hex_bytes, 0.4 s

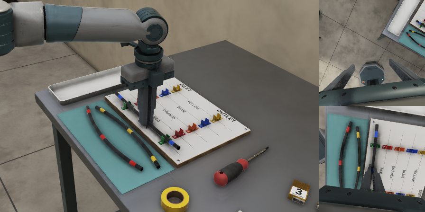R -6 573 797, 0 100 0, 81 0 58, 8. L -487 333 839, 0 100 0, 96 0 -29, 128. Camera 600, 3 55 83, 100 -5 0

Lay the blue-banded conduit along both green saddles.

8067FC7FB800800800C33800800800800800800000
